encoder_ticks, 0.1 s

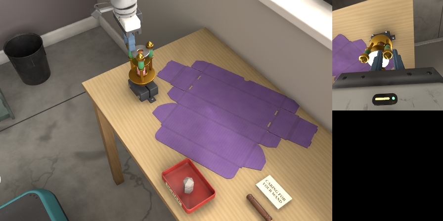R joints -3 39 81 0 60 -168, 682 32 204, 1 0 -100, 17 99 0, 23. Torso joints 482. Camera 292 -730 926, 36 51 -78, 82 -58 -1
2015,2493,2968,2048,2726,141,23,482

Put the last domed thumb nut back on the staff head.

2015,2492,2971,2047,2724,273,17,482
